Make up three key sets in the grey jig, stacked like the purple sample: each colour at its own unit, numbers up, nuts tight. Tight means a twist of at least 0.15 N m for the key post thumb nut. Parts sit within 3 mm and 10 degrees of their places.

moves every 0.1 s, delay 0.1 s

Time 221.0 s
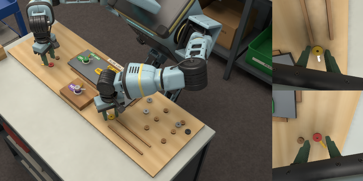C550 R398766521500600499458499409042e394724597 L473772445499600500407500463037e549701439

hold
L500501500500500500481
hold
hold
hold
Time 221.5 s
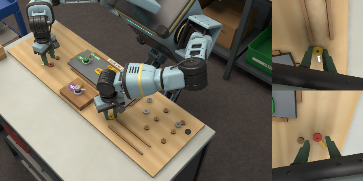C550 R398766521500600499458499409042e394724597 L473772445499600500407500463025e549701439

L500497501501501500500
L500489502500503500492
L498484509500511500500
L497486520500523500500
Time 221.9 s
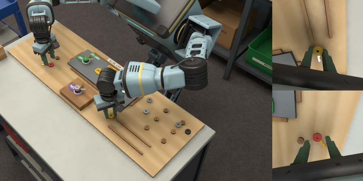C550 R398766521500600499458499409042e394724597 L473769446499600500406499467025e550700440

L496490527500532500500
L495491530500537500500e491495504
L495493531500538500500e489495505
L494493531500538500500
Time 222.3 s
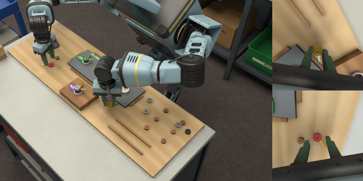C550 R398766521500600499458499409042e394724597 L471765458500600500401499515025e547699441

L495493531500539500500
L495493531500539500500
L495494531500538500500
L494494532500538500500e484497507
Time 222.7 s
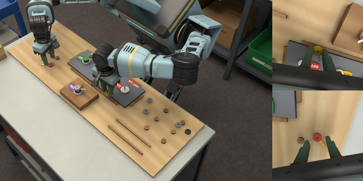C550 R398766521500600499458499409042e394724597 L469762471500600500426500568025e542698443

L495494532500539500500
L495493532500539500500
L495494531500538500500
L494495531501538500500
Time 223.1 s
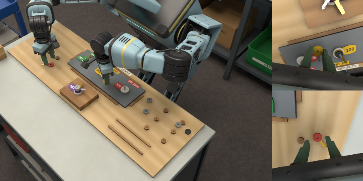C550 R398766521500600499458499409042e394724597 L467759485499600500476500597025e535697446

L495497530501537500500
L495501529500535500500e482501510
L496504524500529500500
L497506517500521500500
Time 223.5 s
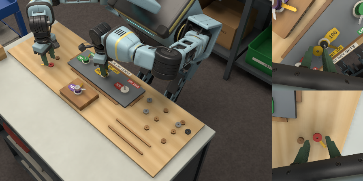C550 R398766521500600499458499409042e394724597 L465759498499600500530500595025e527698450

L498505510500513500500
hold
hold
hold
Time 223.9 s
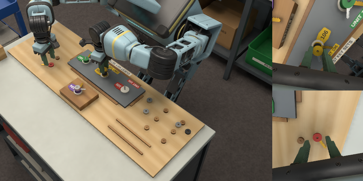C550 R398766521500600499458499409042e394724597 L464760502499600500545500589025e523700451

R500501500500500500496 L500501500500500500500
R500503500 L500503500500501500500
R500505500500499500500 L501505500
R500506500 L501505500
R500506500 L500504500
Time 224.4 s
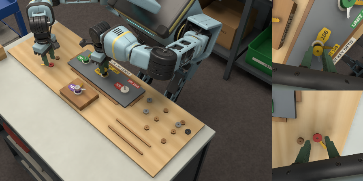C550 R398767521500600499458499409038e394725598 L464761502499600500546500589025e523700451

R499505500 L500504500
R499505500 L500505500
R500505500 L500505500
R501505500 L500505500
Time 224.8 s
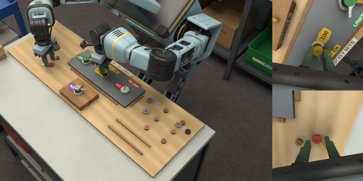C550 R398770521500600499459499409038e394726598 L464763502499600500546500589025e523701451

R500505500 L500505500
R500505500 L500504500
R500505500
R500504500
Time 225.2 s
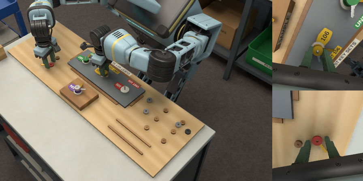C550 R398772521500600499459499409038e394727598 L464765502499600500546500589025e522702451

hold
hold
R500500500500500500480 L500501501500500500510
L500501501500500500509
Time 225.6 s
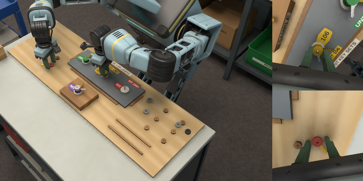C550 R398773521500600499459499409038e394727598 L464765502499600500546500589025e522702451

hold
hold
R500499499 L500498499
R502491499500501500500 L500490499
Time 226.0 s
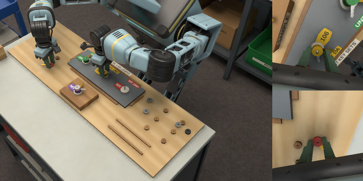C550 R398773521500600499459499409025e394727598 L464765502499600500546500589034e522703451

R506484497500503500490 L503483497
R518484491500511500500e501490491 L516485486
R532488485500519500500e503490481 L530490474e536496481
R544489479501525500500e505491473 L540495466e547499477
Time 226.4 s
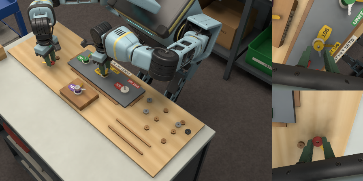C550 R402768519500600499451499413025e394725596 L467760500499600500546500589034e526701449

R550490476500530500500 L544499462500501500500e555503476
R553492475500532500500 L545501461e557509479
R553491475500532499500 L545500461500501499500e559509484
R553492475500532499500 L545501461
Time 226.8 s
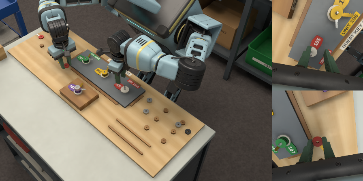C550 R423763509500600499420499440025e397720582 L485759484499600500546500589034e549702439

R553492475500532500500 L545502461
R552492475500532500500 L545503461
R553493475500532500500 L545503461e560515504
R553495475500533500500 L545504462
